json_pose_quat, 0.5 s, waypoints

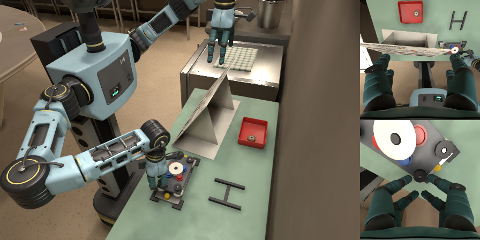R 375 -249 66, -8 -6 -99, 63 -78 0, 28, tips 17 -23 130, 19 22 131, -19 10 128, -19 -10 127. L 491 88 402, 0 0 -100, 0 -100 0, 112, tips 19 66 131, 19 -66 131, -19 -66 131, -19 66 131. Base. Camera 640 -609 729, -30 68 -67, 93 37 -5
{"right": {"position": [0.375, -0.249, 0.066], "rotation": [0.015, 0.941, 0.333, -0.050], "gripper": 0.028, "thumb": [0.017, -0.023, 0.130], "index": [0.019, 0.022, 0.131], "middle": [-0.019, 0.010, 0.128], "ring": [-0.019, -0.010, 0.127]}, "left": {"position": [0.491, 0.088, 0.402], "rotation": [0.001, -1.000, 0.000, 0.001], "gripper": 0.112, "thumb": [0.019, 0.066, 0.131], "index": [0.019, -0.066, 0.131], "middle": [-0.019, -0.066, 0.131], "ring": [-0.019, 0.066, 0.131]}, "base": [0.000, 0.000, 0.000]}

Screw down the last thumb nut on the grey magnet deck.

{"right": {"position": [0.362, -0.266, 0.167], "rotation": [0.002, 0.943, 0.333, -0.006], "gripper": 0.112, "thumb": [0.019, -0.066, 0.131], "index": [0.019, 0.066, 0.131], "middle": [-0.019, 0.066, 0.131], "ring": [-0.019, -0.065, 0.131]}}
